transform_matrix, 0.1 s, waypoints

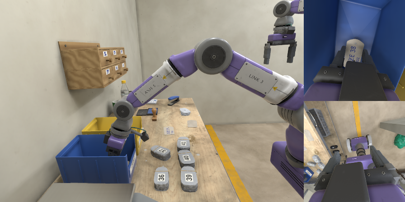R 427 44 1215, 0 0 -100, 0 -100 0, 94. L 51 783 928, 0 34 -94, 100 -1 0, 53. Camera -478 563 1320, 95 11 -29, 9 -99 -7
right matrix: 1.000 0.000 0.000 0.427 0.000 -1.000 0.000 0.044 0.000 0.000 -1.000 1.215; gripper: 0.094
left matrix: 0.007 1.000 0.003 0.051 0.940 -0.007 0.341 0.783 0.341 0.000 -0.940 0.928; gripper: 0.053

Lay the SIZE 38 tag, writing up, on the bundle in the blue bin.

left matrix: 0.006 1.000 0.003 0.051 0.940 -0.007 0.341 0.783 0.341 0.001 -0.940 0.930; gripper: 0.071
